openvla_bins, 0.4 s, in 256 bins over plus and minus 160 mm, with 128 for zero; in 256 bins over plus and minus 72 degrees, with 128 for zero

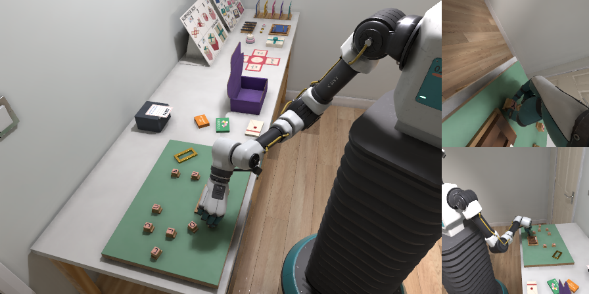R -29 221 926, -29 69 67, -5 69 -72, 8, tips 15 30 124, 16 62 126, 7 44 71, -10 40 63, -21 39 57. Base. Camera 847, -4 -73 -68

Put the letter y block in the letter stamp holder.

127 112 113 128 128 128 0 128 128 128 128 128 128 128 128 126 128 128 126 128 128 127 128 128 128
